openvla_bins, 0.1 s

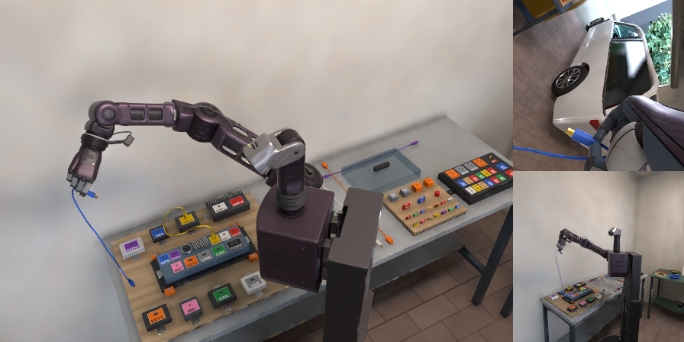R -427 53 1165, -45 74 50, 9 59 -80, 0, tips 14 30 91, 16 44 92, 6 38 53, -8 36 47, -18 36 43. Base. Camera 1311, -6 -75 -65

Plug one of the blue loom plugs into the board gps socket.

128 128 128 128 128 128 0 128 128 128 128 128 128 128 128 128 128 128 128 128 128 128 133 140 131
